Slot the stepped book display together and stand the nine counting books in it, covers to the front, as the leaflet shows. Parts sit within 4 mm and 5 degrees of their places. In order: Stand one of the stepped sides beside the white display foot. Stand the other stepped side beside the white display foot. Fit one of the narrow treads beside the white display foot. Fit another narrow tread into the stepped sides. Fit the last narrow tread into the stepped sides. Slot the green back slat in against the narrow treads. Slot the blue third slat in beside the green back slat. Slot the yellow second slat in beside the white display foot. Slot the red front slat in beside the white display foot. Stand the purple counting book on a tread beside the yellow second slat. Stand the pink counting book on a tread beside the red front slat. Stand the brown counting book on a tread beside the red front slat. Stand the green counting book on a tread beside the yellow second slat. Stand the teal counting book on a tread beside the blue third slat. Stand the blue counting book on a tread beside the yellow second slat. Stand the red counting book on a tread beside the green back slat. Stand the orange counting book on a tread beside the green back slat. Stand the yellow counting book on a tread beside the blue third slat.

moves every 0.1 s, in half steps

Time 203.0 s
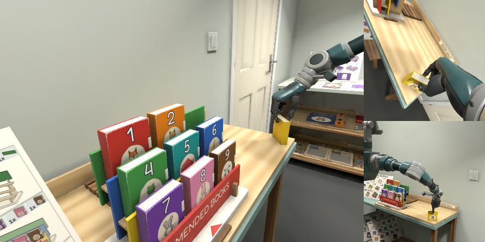C520 R588570426498600500400498508008t515529624i516562625m507544572r490540563l479539557e667478383

R491478494t501511497m500500497r500500497l501501498
R476458490500498500500m500500497l500500498
R445448480501492498500m500500497r500500497l500500498
R413444474501488498500m500500497r500500497l500500498
R392446468499488497500
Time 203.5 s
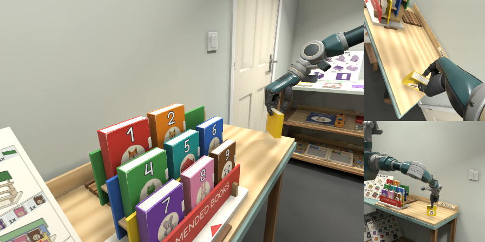C520 R578560423498600500400498504008t515529624i516562625m507544567r491540560l479540554e665476385

R388450462499490497500m500500497r499501498l500501498
R392450453
R398444447498500499500m500500497r499501498l500501498
R407438437498508499500
R411436430498514499500
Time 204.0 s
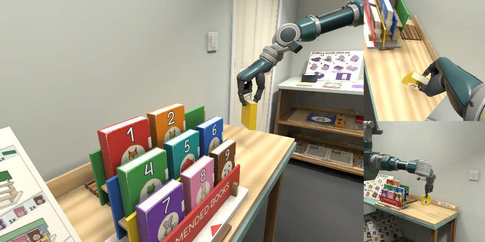C520 R550547411500600499400500501008t515530624i516562625m507544564r490541557l478541552e651475396

R419434423498520499500m500501499r500502499l500501499
R427434419497526497500e440478526
R433432415497530497500
R436430412499534497500
R437432408499536497500
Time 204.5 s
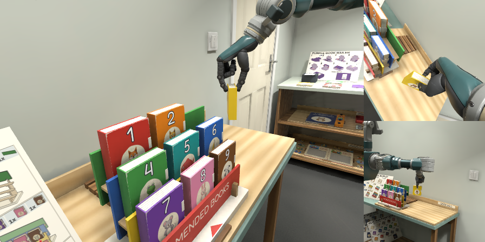C520 R531529391502600497403503524009t515530624i516562625m507545563r490543556l478542551e634469404

R437432408499538497500e392456524
R436438406498538499500e372450514
R435444408502538501500e363450504
R438460413504538501500e357456491
R443478421505536504500e361462475
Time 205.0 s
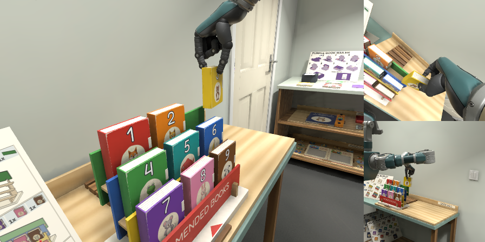C520 R514514368502600498417503556009t515530624i516562625m507545563r490543556l478542551e599457406

R453510439507528505500
R468534457507520505500
R484542476503512503500
R496536490
R500522496
